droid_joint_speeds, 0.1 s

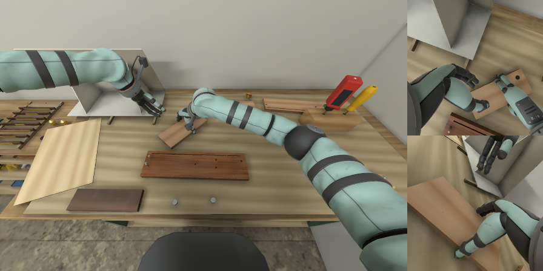R joints 77 23 -60 78 73 -69 42, 575 76 25, 2 1 -100, 69 72 2, 81, tips 12 -10 103, 18 83 105, 3 83 105. L joints 106 66 -99 92 132 -67 124, 565 162 118, -15 -75 -64, -42 -54 73, 41, tips 13 -13 104, 18 -67 105, 3 -67 105. Torso joints 206. Base. Head 0 42. Camera 166 1 479, 62 0 -79, 0 -100 0

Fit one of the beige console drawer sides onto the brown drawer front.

[-0.18, 0.15, 0.06, 0.34, -0.38, 0.26, 0.09, 0.18, 0.000, 0.000, 0.000, 0.000, 0.000, 0.000, 0.000, 0.000, 0.000, 0.01, 0.00, 0.00, 0.01, 0.00, 0.00, 0.01, 0.48, 0.000, 0.000, 0.000, 0.000, 0.000, 0.000, 0.000, 0.000, 0.000, 0.000, 0.000, 0.000, 0.00, 0.00, 0.00]
